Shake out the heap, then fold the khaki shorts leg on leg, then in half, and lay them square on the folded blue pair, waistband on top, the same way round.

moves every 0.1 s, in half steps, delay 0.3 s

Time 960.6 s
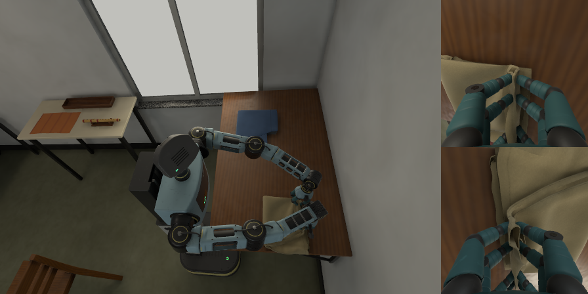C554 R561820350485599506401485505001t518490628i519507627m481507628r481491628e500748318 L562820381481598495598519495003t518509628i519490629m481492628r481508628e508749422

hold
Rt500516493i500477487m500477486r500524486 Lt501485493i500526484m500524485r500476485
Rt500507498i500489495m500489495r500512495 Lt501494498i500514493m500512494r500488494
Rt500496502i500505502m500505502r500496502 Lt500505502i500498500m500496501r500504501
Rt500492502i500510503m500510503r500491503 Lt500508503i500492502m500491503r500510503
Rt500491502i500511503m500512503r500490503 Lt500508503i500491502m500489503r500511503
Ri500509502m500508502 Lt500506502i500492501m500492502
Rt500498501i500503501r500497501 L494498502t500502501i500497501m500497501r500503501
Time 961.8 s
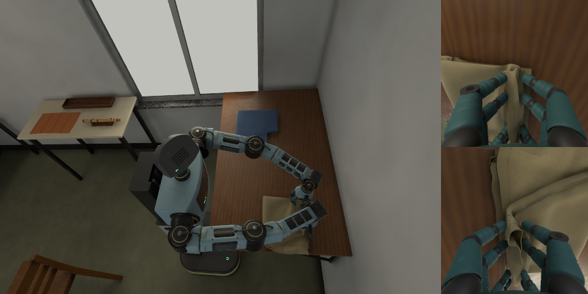C554 R561820349485599506401485505022t518481631i519519631m481518631r481482632e500748318 L562820381481598495598519495023t518519632i519480631m481482631r481519631e508748422

R502498498500500494500m500506500 L502498500500500494500t500505500i500495500
R504498498500500492500t500493500i500508500m500508500r500492500 L504498500500500494500t500507500i500493500m500492500r500508500
R504498498 L504498500500500492500
R504498498500500494500t500495500i500506500m500506500r500494500 L506498500t500505500i500494500m500494500r500506500
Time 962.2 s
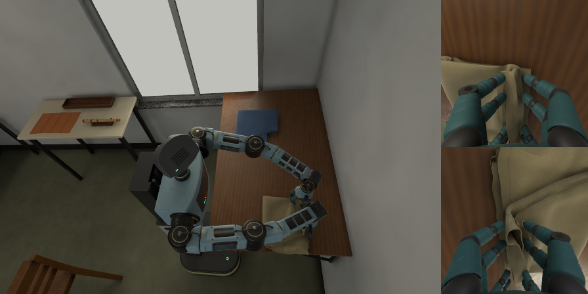C554 R561820350486599506401486505031t518476631i519524632m481523631r481477632e500747318 L563820381482598495598518495031t518524631i519476631m481477631r481523631e509748423

R504498500500500494500 L506498502500500492500
R502498498500500494500m500503500 L504498502t500502500
R500498498 L502498500
R500498498
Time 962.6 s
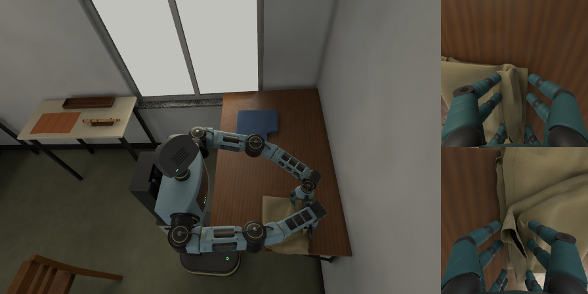C554 R563820349489599506401489505045t518469631i519531632m481530631r481470632e500747316 L564820381486599496599514495045t518530631i519470631m481470631r481530631e509748424

L498498500
hold
hold
hold
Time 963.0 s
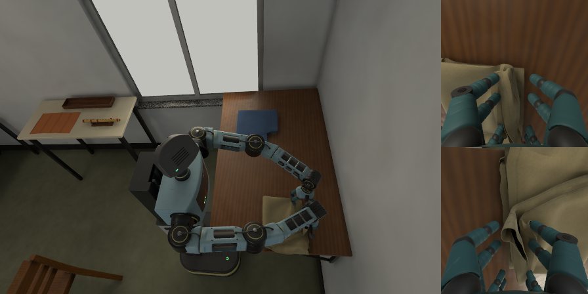C554 R564820349491599506401491505047t518468631i519532632m481531631r481468632e500747316 L565820381487599496599512495047t518532631i519468631m481468631r481532631e509748424

hold
R496498500498500498500 L498500500500500496500
R498500500498500494500 L498500500500500494500
R502500500498500490500 L502502502500500490500
R504500500500500488500 L506502502498500488500
R508500498500500486500 L510502502498500482500
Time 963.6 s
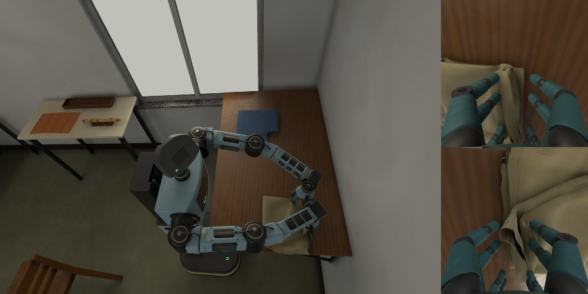C554 R564820349492600506400492505047t518468631i519532632m481531631r481468632e500747316 L565820381488599496599511495047t518532631i519468631m481468631r481532631e509747424

R512500498500500482500 L512500502498500480500
R516500498500500480500 L516500500498500478500
R518498500498500480500 L518498502498500480500
R522498498500500480500 L522496500498500480500
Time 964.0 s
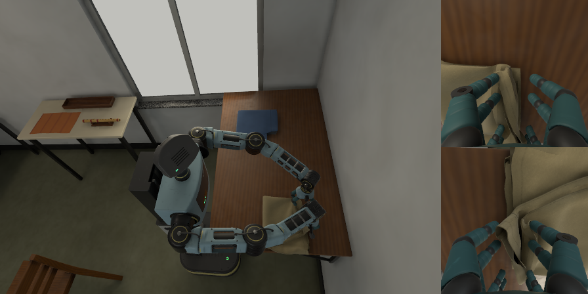C554 R566820349498600505400498505047t518468631i519532632m481531631r481468632e500746312 L567821381496600495600504495048t518532631i519468631m481468631r481532631e509746429

R524496498500500480500 L524496500498500480500
R522496498500500482500 L522496498498500482500
R520494498498500484500 L520496498500500484500
R516494498498500488500 L516496498500500488500
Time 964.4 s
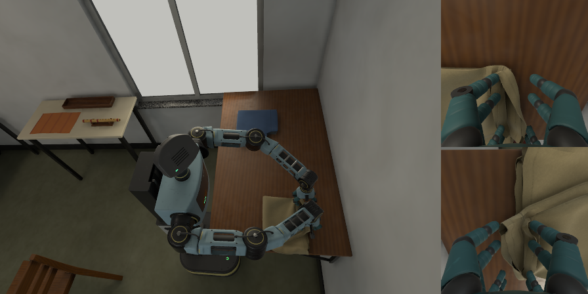C554 R569820349509599505401509505047t518468631i519532632m481531631r481468632e500745309 L571821381507600494600493495048t518532631i519468631m481468631r481532631e510745432

R512496498500500490500 L512496500500500490500
hold
R502498500500500496500 L502498500
hold
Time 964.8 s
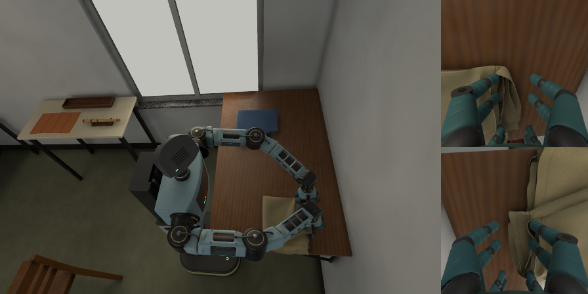C554 R573820349517598504402517505047t518468631i519532632m481531631r481468632e500744309 L575820381515599494599485495048t518532631i519468631m481468631r481532631e510745432

L498498500
Li500501499
hold
hold
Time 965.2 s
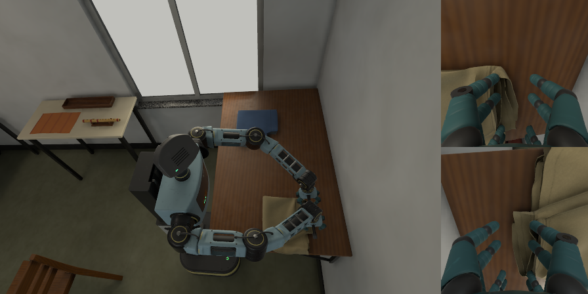C554 R574820349519598504402519505047t518468631i519532632m481531631r481468632e500744309 L576820381517598494598483495048t518532631i519468631m481468631r481532631e510745432

hold
L498498500i500499500
R498500500
Li500499501
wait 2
R502498498500500498500 L502498500500500496500
R506496498500500494500 L506498500500500494500
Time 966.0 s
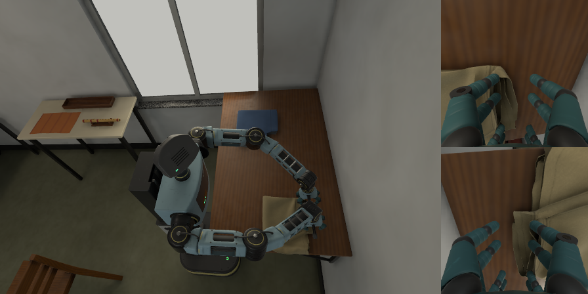C554 R574820349519598504402519505047t518468631i519532632m481531631r481468632e500744309 L576820381517598494598483495048t518532631i519468631m481468631r481532631e510745432

R512496498500500492500 L514498500498500490500
R516496498500500488500 L518498498498500488500
R522494496498500484500 L524496498498500484500
R524492496498500480500 L528492498500500482500
R526490496498500478500 L528490498500500478500
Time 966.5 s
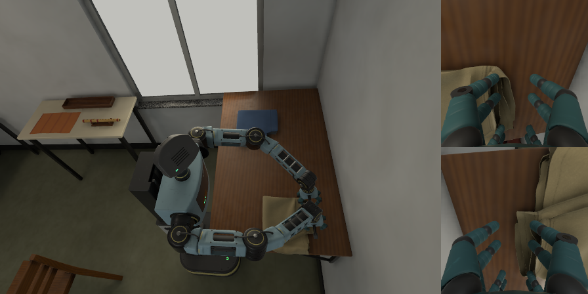C554 R576820349523597504403523505047t518468631i519532632m481532631r481468632e500744309 L578820380521598494598479495048t518532631i519468631m481468631r481532631e510745432

R524488498498500478500 L528486498498500478500
R524480498500500478500 L526480500498500478500
R522472498500500478500 L526472500498500478500
R518462498500500478500 L520462500498500478500
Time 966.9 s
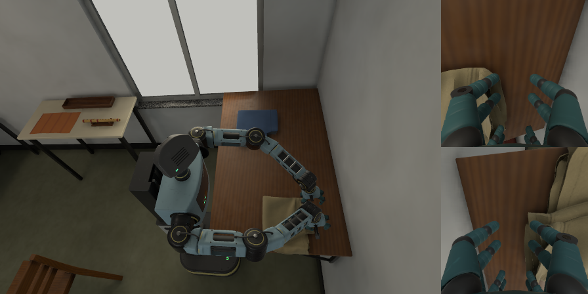C554 R581819348533594503406533505047t518468631i519532632m481532631r481468632e500743308 L583819380531595493595469495048t518532631i519468631m481468631r481532631e510744432

R510454496498500482500 L512454502498500482500
R498442494500500492500 L500442506500500492500
R486434490500500504500 L490434512500500502500
R474432486500500510500 L480430518500500508500
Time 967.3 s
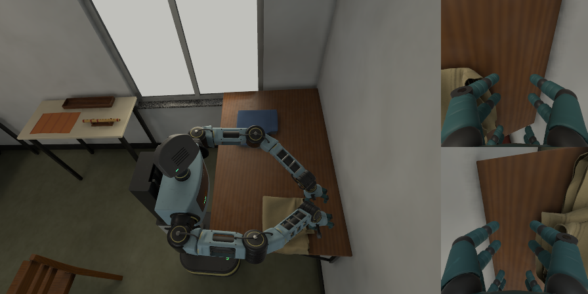C554 R585813348544590503410544505047t518468631i519532632m481532631r481468632e500740305 L587814380542591492591458495048t518532631i519468631m481468631r481532631e510741434

R468434486500500512500 L474434520500500510500
R466444486500500512500e492462476 L474444520e496464524
R470454488 L476454518502500508500
R480470492 L484470512
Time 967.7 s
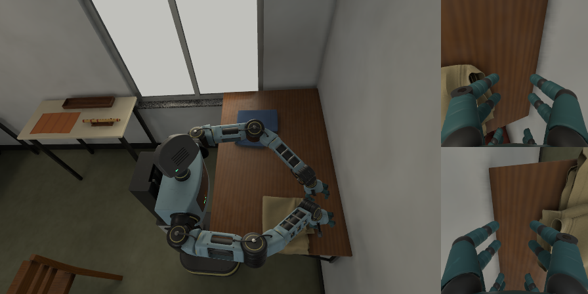C554 R582803346542591503409542505047t518468631i519532632m481532631r481468632e499734301 L585803382540591492591459495048t518532631i519468631m481468631r481532631e510735439

R488484496500500504500 L490484508
L494494502500500502500
R496498500
hold
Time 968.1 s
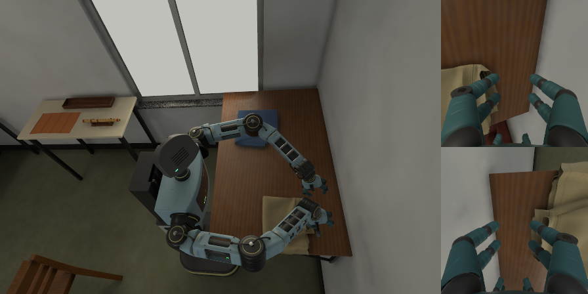C554 R579797344539592503408539505047t518468631i519532632m481532631r481468632e498729298 L582798384538592493592462495048t518532631i519468631m481468631r481532631e509731442

hold
R484498498500500502500 L486498502
R472500496500500504500t500499500i500501500m500501500r500499500 L472498502500500502500t500501500i500499500m500499500r500501500
R454500492500502506500 L454500502502500506500
R438500490500502508500t500498500i500502500m500502500r500498500 L438500502502500508500t500502500i500498500m500498500r500502500
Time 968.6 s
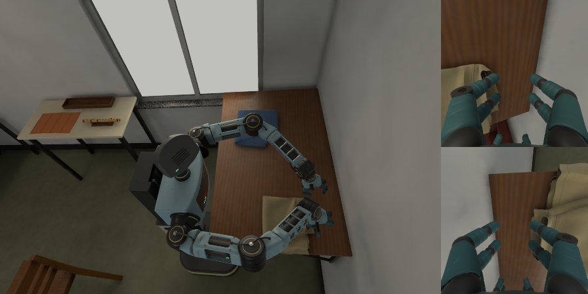C554 R579797344538592503408538505047t518468631i519532632m481532631r481468632e498729297 L582797384537593493593463495048t518532631i519468631m481468631r481532631e509730443

R420500487498502510500 L422500499504502510500
R406502485498502512500t500497500i500503500m500503500r500497500 L408502499504502512500t500503500i500497500m500497500r500503500
R398504485498504514500 L400504499504502512500t500502500i500498500
R394508485498504514500t500497500i500503500m500503500r500497500 L398506501504502514500t500503500i500497500m500497500r500503500
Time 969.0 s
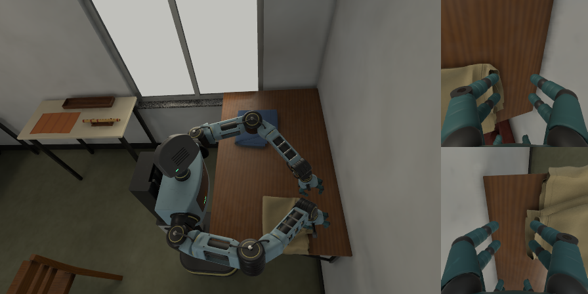C554 R572798343535594503406535506050t518467631i519533632m481533631r481467632e495726292 L575798385535594494593465495050t518533631i519467631m481467631r481533631e508728447

R396510485498504516500 L398510501506502514500
R398512485496504516500t500498500i500502500m500503500r500497500 L400512499506500516500t500502500i500497500m500497500r500503500
R400514485496504516500e478488468 L402512499506500514500m500498500
R404514487496504516500e480490472 L404514497504500514500t500501500
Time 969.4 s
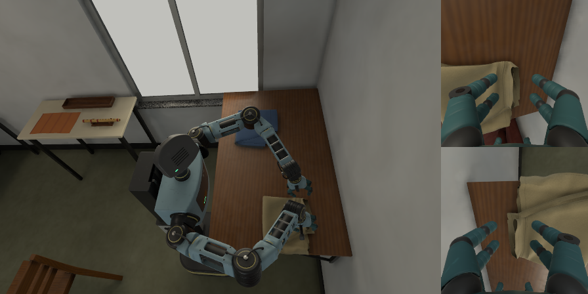C554 R556798341529596501405529507055t518464631i519536632m481535631r481464631e491724284 L560799385529596495595471493056t518536631i519464631m481464631r481535631e507726452

R406520487498502516500e480494472 L406520497504502514500
R408526489500502516500 L408528497504502516500
R410540489500500514500 L410540497502502516500e502508498
R414550489500500514500 L414550495502500516500
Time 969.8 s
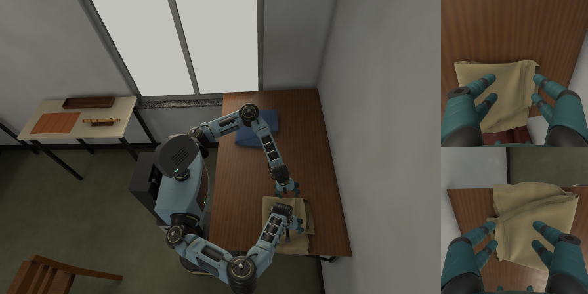C554 R540801338522598499403522508058t518463631i519537632m481538631r481462631e488722278 L544801384522597498597478492059t518537631i519462631m481463631r481538631e506726454

R422556491500500514500 L424554495502500514500
R434554492502500512500 L434552498502500512500
R448544494502500510500 L450544498
R462534496 L462534498500500506500
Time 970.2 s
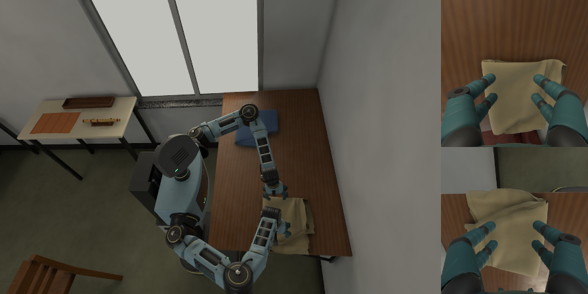C554 R526807337515599499401515509058t518463631i519537632m481538631r481462631e485724274 L530807384514599499599486491059t518538631i519462631m481463631r481538631e506727454

R476520498500500504500 L476522500
hold
hold
hold
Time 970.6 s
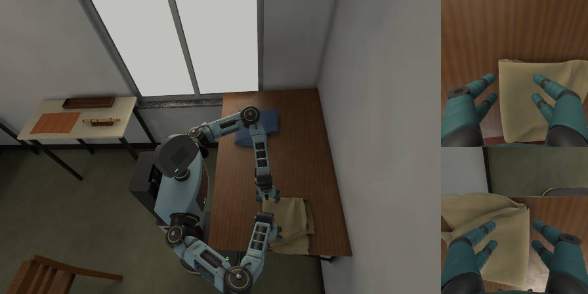C554 R518814335510600499401510509058t518463631i519537632m481538631r481462631e485727273 L523814383510600500599490491059t518538631i519462631m481463631r481538631e507730453

L498498500
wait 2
R498500502
R500500502
hold
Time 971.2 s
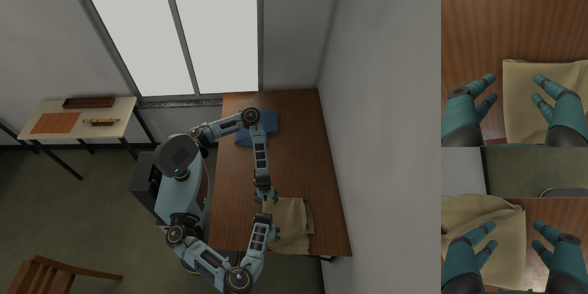C554 R517815336509600499401509509058t518463631i519537632m481538631r481462631e485727273 L522815383509600499599491491059t518538631i519462631m481463631r481538631e507731453

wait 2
R500504504 L500504500
R502510506r500501500 L502510500i500501500
R506518512 L504520500
R508524514t500501500i500498500m500498500 L506526500t500499500i500502500m500502500r500498500
R508530514i500500499m500499500 L506532500i500501500m500501500r500499500
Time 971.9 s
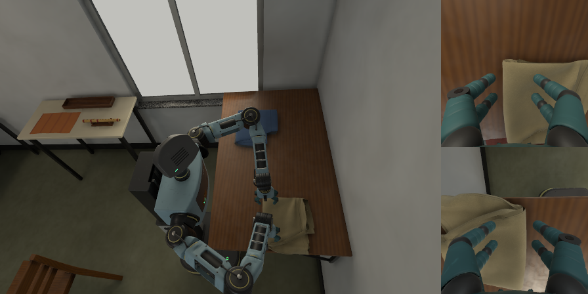C554 R518816336509600499401509509058t518463631i519537632m481538631r481462631e485727273 L522816383509600499599491491059t518538631i519462631m481463631r481538631e507731453

R506534510 L506534500
R504536506500500500500i500501500 L504534500
R502534502 L502534502
R500528500 L500528502
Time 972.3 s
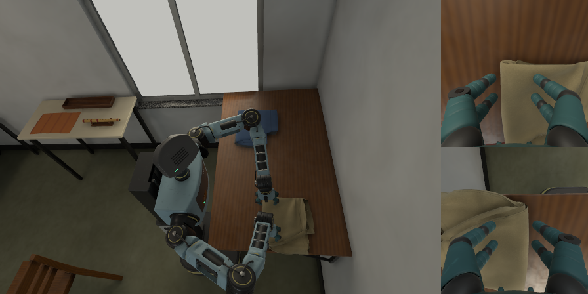C554 R519820338509600499401509509057t518463631i519536631m481537631r481463631e488730276 L523820383509600500599491491058t518537631i519463631m481463631r481537631e508734452

R498524500 L498522500
R498516500 L498516500
R498512500 L498512500
Rt500499500
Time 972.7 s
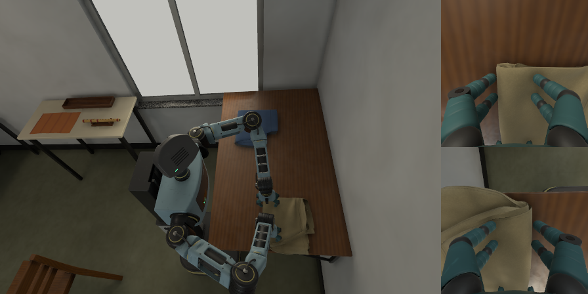C554 R520825338509600499401509509057t518463631i519537631m481537631r481463631e489733277 L524825383509600500599491491057t518537631i519463631m481463631r481537631e508736451

Lt500501500
hold
Rt501499500r500500499
hold
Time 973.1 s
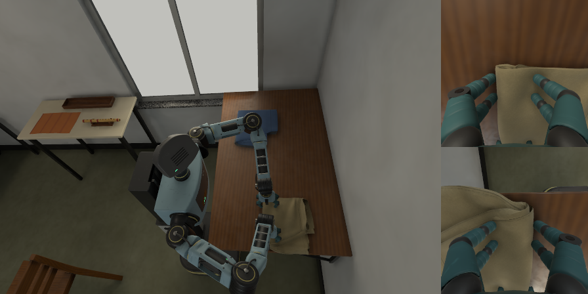C554 R520827338509600499401509509058t518463631i519537631m481537631r481463631e489734278 L524827383509600499599491491057t518537631i519463631m481463631r481537631e508737450

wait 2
R502500500t500503500i500496500m500496500r500505500 L500502500t500497500i500504500m500504500r500496500
Rt500509499i500486498m500486498r500514499 L502502500t500491499i500513498m500513498r500487498
R504502500t500518497i500473494m500473494r500527495 Lt500483497i500525494m500525494r500474494
Rt500526493i500463487m500463487r500538487 L502502500t500475493i500536487m500536487r500463487
R502500500i500472490m500472490r500529490 L502502502i500528490m500528490r500470490
R502500500t500513497i500485495m500483495r500518494 L502502502t500488497i500515495m500515495r500482494
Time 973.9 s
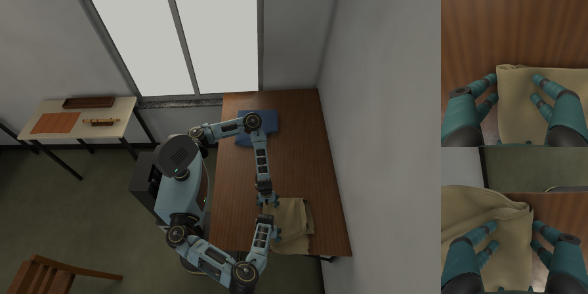C554 R520827338509600499401509509045t519468631i519530631m481530630r481469630e489734278 L524827383510600499599490491045t518532630i519470631m481470630r481532631e508737450

R504502498t500504500i500496499m500494499r500508498 L504502502t500496500i500504499m500505499r500492498
Rt500498502i500506503m500505503r500497502e504496508 L504502502t500502503i500495503m500496503r500502502
R504502498t500493503i500512504m500512504r500490503 L504502502t500507503i500488504m500489504r500509503e502500496
R506502498t500495503i500510504m500510504r500491503 L506502502t500505503i500491504m500491504r500507504e502498496
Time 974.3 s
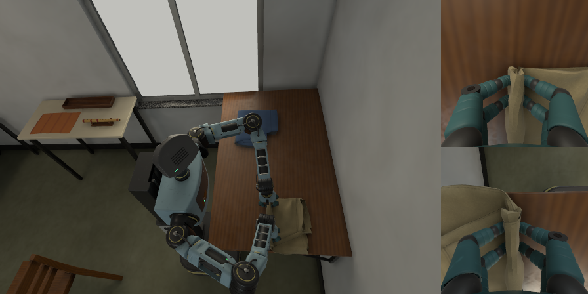C554 R521827338509600499401509509011t519484628i519511626m481511626r481487627e489734278 L524827383509600499599491491012t518517627i519489626m481488626r481514627e508737450

Rt500496502i500508503m500508503r500492503 L506502500500500502500i500493503m500493503r500507503
R506502500i500503501m500503501r500496502 L504502500t500498501i500500501m500500501r500501502
R504502500t500505499i500491498m500491498r500507499 L504502500t500494498i500510497m500510497r500492498
R504502500t500511496i500481493m500480493r500517494 Lt500487495i500522492m500522492r500481493
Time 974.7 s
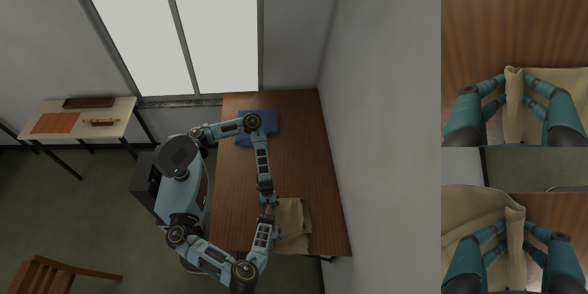C554 R521827338509600499401509509026t519479631i519521631m481521631r481480630e490733279 L525827383509600499599491491028t518522631i519479631m481478630r481520630e508737450

R504502500t500519492i500470486m500470486r500528487 L504504500t500480491i500531485m500531485r500471486
R504502500t500521491i500470484m500470484r500530484 Lt500481492i500529485m500529485r500472485
Ri500473485m500472484 L502502502t500481492i500527485m500526486r500472485
R502500500 L504504502i500525486
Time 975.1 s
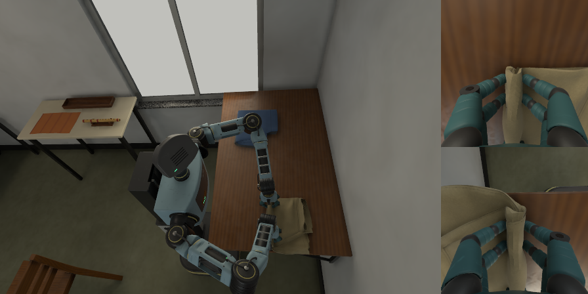C554 R522827338509600499401509509013t519484629i519513628m481513629r481486629e490733279 L526827383509600499599491491013t518516629i519487629m481487628r481513628e508737450

Ri500474485m500473485r500525486 Lr500473485
Rt500516493i500475486m500474486r500524487 Lt500483493i500524487m500524487r500474486
Lt500484493i500523488m500523488r500475487
Ri500474485m500473485r500525486 Lt500483492i500525486m500525486r500473485
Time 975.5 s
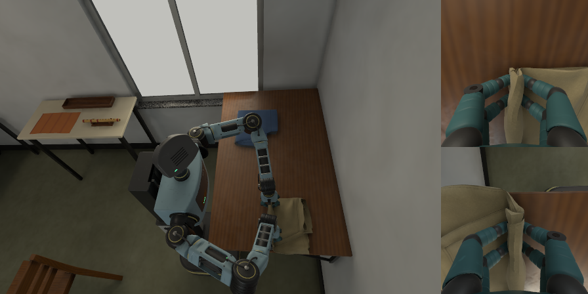C554 R523827338509600499401509509008t519487628i519512628m481512628r481489628e490733279 L527827382509600499599491491007t518514628i519490628m481489628r481512628e508737450

Rt500517492i500472484m500471484r500526485 Lt500481492i500527485m500527485r500472484
R500502498m500471483r500527484 Lt500481491i500527484m500527484r500471483
hold
Rt500518492i500472483 Lm500528484
hold
hold
Rm500471483
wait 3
R500496500 L500500502
R500490500 L500494502
R502480500 L502484502
R502470498 L502472502i500527484
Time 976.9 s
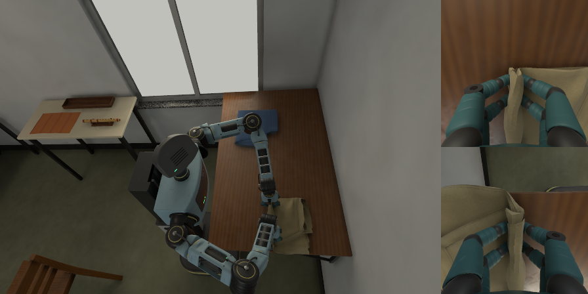C554 R523827338509600499401509509008t519488628i519512629m481512629r481489628e490733279 L527826382509600499599491491007t518513629i519490628m481489628r481512629e508737450

R504458498 L504458500t500481491
R504448500 L506448500
R508442500 L508442500
R512438498 L510438500i500527483r500470482
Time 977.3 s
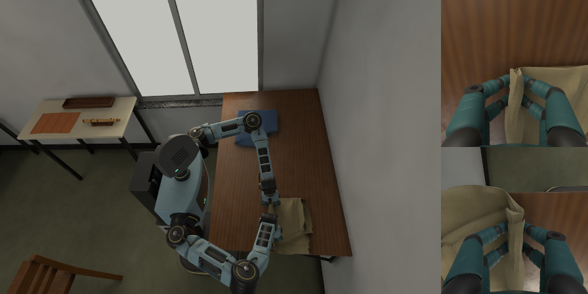C554 R524823338509600499401509509008t519488628i519512629m481512629r481489628e489731278 L528823382509600499599491491006t518513629i519490628m481490628r481512629e508735451

R516434498 L514434500
R518434498r500528484 L518432498
R518438498 L520436498
R518444498i500471483 L518444498
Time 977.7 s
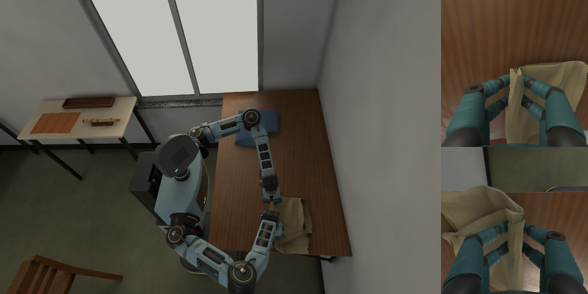C554 R526813338509600499401509509008t519488628i519512629m481512629r481489628e488727277 L529813382509600499599491491006t518513629i519490628m481490628r481512629e507731452

R514454500m500470482r500528483 L516456500
R512464500 L512466500
R506478500t500518491 L506478500
hold
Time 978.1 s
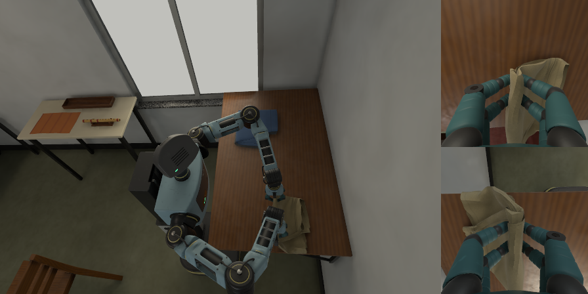C554 R529804337509600499401509509008t519488628i519512629m481512629r481489629e486723276 L533804382509600499599491491006t518513629i519490628m481490628r481512629e507727453

hold
hold
hold
hold
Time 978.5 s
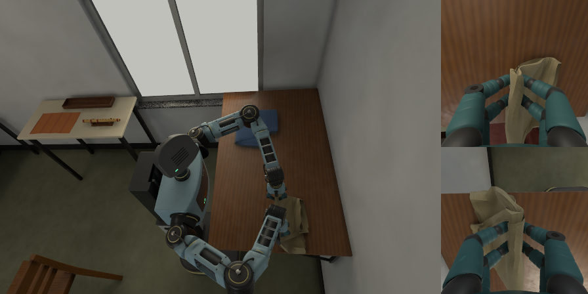C554 R530802337509600499401509509007t519488628i519512629m481512629r481489629e486722276 L534802382509600499599491491006t518513629i519490628m481490628r481512629e506726453

R504492500 L506492500500500498500
R512486498500500498500 L514484500
R524474498500500496500 L524474500500500496500
R532464496500500494500 L532464498500500494500
R540452496498500492500 L540452496500500492500e498478490
R546442496498500492500 L546442496498500492500e498474488
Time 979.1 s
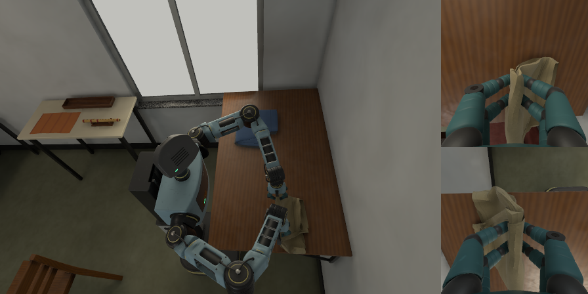C554 R532800337509600499401510509007t519488628i519512629m481512629r481489629e486722276 L536800382509600499599491491006t518513629i519490628m481490628r481512629e506726452

R550434496498500490500 L550436496498500490500
R550430496498500490500 L550430496498500490500t500481490
R548428496498500490500 L548428496500500490500
R544426496500500490500 L544426496500502490500
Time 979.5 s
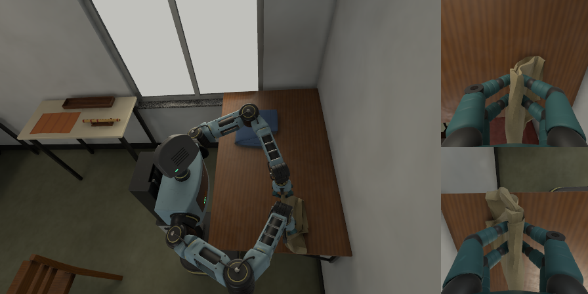C554 R539792336513599499401513509007t519488628i519512629m481512629r481489629e486719278 L543792381513599499599487492006t518513629i519490628m481490628r481512629e506722451

R540424494500500490500 L542424496500500490500
R538422496500500490500 L538422498500500490500
R536420496498500490500e500472518 L536420496498500490500
R534420498498500490500e500470520 L534420498498500490500
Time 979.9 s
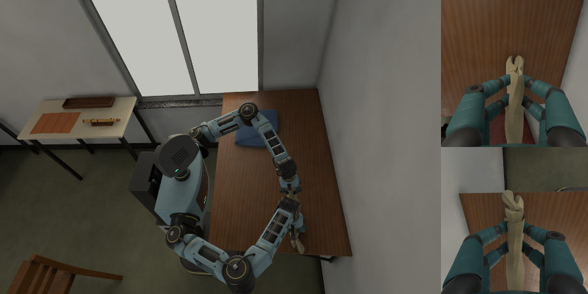C554 R547780336518598499402518509007t519488628i519511629m481512629r481489629e486716280 L551780380518598499598482491006t518513629i519491628m481490628r481512629e506718449

R528426498498500492500 L528426498498500490500
R522434498498500492500 L522434500i500527484
R516448498 L516446500500500494500
R512460498 L510458500
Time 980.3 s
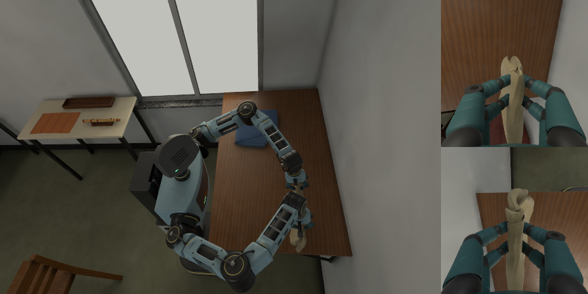C554 R553768335523597498403523509007t519488628i519511629m481512629r481489629e486711282 L557768380523597498597477492006t518513629i519491628m481490628r481512629e505714447

R506474500500500496500 L506474500500500496500
L502486500
hold
hold
